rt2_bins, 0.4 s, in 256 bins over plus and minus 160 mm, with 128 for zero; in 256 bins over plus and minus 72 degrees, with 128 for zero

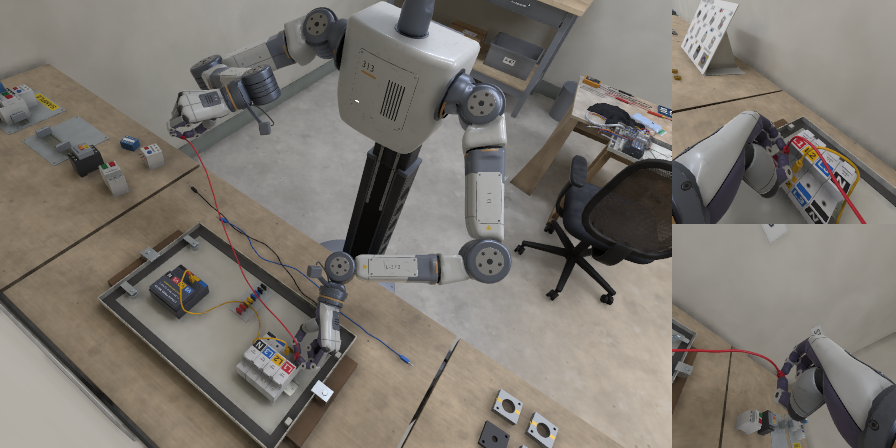R 502 -296 324, 35 -48 -80, 85 -19 49, 0, tips 18 36 107, 19 55 109, 7 45 63, -10 43 56, -22 42 51. L 650 192 78, 73 -28 -62, -40 -91 -6, 0, tips 15 -36 106, 19 -56 108, 6 -45 63, -10 -43 56, -22 -42 51. Base. Camera 938 361 942, -58 -29 -76, -58 80 14

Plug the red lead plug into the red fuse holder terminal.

0 128 128 128 128 128 128 255 128 128 128 128 128 128 128 128 128 128 128 128 128 128 128 128 128 120 128 128 128 255 129 128 129 128 128 128 128 128 128 128 128 128 128 128 128 128 128 128
